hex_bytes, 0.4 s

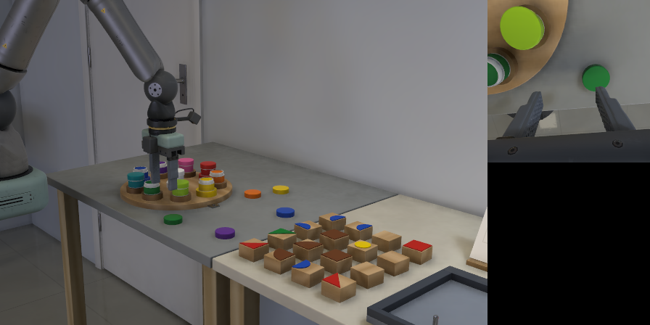R -188 435 1430, 0 100 0, 66 0 -76, 61. Camera 522, 0 26 97, 100 0 0

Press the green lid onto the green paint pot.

7B29EA8B8800800800720
